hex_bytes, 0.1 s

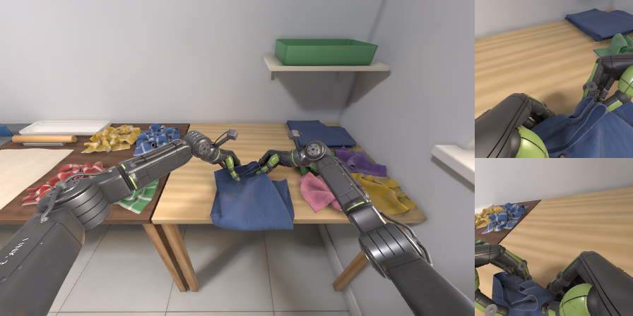R 75 468 523, -77 60 -24, -19 15 97, 0, tips 16 35 126, 23 51 126, 2 49 127, -13 47 122, -27 49 110. L 4 474 504, 49 85 -22, -11 -18 -98, 35, tips 15 -22 124, 21 -72 125, 4 -72 125, -13 -73 121, -27 -74 110. Base. Head 0 38. Camera 1317, 0 62 79, 100 0 0

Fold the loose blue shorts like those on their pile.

800800800800800800FFF800800800800800800800800800800800800800800800800800800800800800A16800800800800800800800800800800800800800800800800800800800800
